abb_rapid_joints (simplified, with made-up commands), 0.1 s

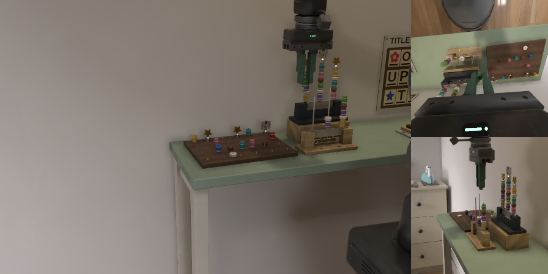R joints -23 18 88 0 74 19, 472 102 1025, 1 1 -100, -6 100 1, 13. Torso joints 387. Camera -578 574 1262, 93 -19 -33, -21 -98 -1
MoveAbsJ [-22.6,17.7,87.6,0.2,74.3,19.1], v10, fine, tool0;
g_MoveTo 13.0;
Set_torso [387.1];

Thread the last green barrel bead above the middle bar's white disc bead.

MoveAbsJ [-17.7,14.4,89.4,-0.1,76.1,14.3], v300, fine, tool0;
g_MoveTo 8.6;
